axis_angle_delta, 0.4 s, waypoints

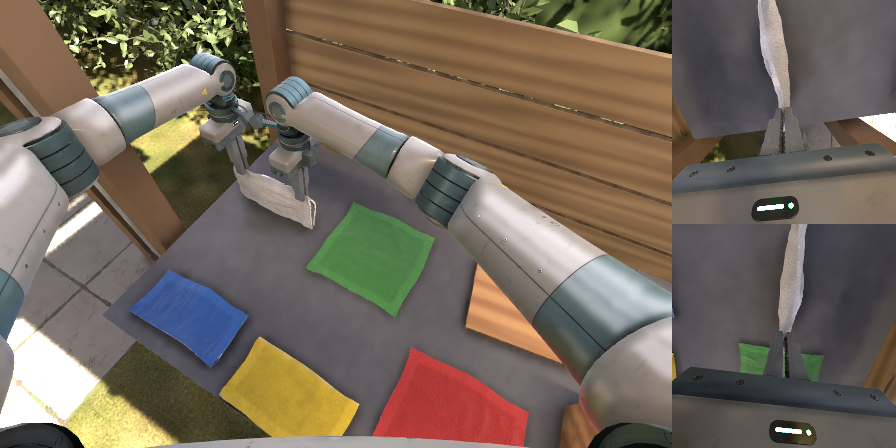R 667 86 129, -1 0 -100, 87 -49 -1, 4. L 758 248 128, 0 0 -100, -87 49 0, 4. Base. Head 0 54. Camera 131 2 756, 58 0 -82, 0 -100 0

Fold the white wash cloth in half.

right position: -2.4 1.4 -2.0; rotation: -0.49 -0.87 0.00 3.2; gripper: 0.0
left position: -2.4 1.4 -2.0; rotation: -0.55 -0.83 -0.02 3.4; gripper: 0.0
base: 0.0 0.0 0.0
head: -0.1 0.0
